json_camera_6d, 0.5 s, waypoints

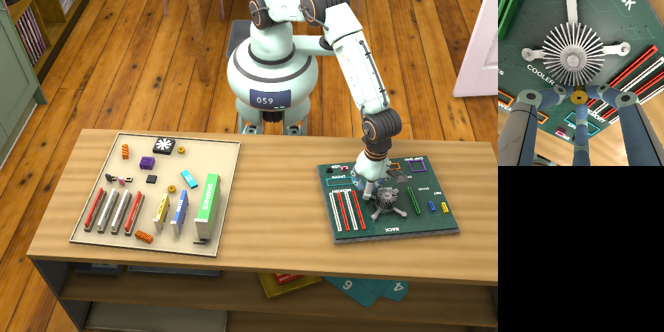R 338 69 1439, 3 67 74, -96 22 -16, 21, tips 0 -20 146, 13 10 146, -16 11 146. Base. Camera 1176, -4 -67 -74
{"arm": {"position": [0.338, 0.069, 1.439], "rotation": [0.276, 0.704, -0.655, -0.961, 0.225, -0.163], "gripper": 0.021, "thumb": [0.000, -0.020, 0.146], "index": [0.013, 0.010, 0.146], "middle": [-0.016, 0.011, 0.146]}, "base": [0.000, 0.000, 0.000]}

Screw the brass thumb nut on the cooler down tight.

{"arm": {"position": [0.338, 0.069, 1.439], "rotation": [0.668, 0.533, -0.519, -0.743, 0.509, -0.434], "gripper": 0.036, "thumb": [0.000, -0.026, 0.146], "index": [0.022, 0.014, 0.146], "middle": [-0.022, 0.014, 0.146]}, "base": [0.000, 0.000, 0.000]}
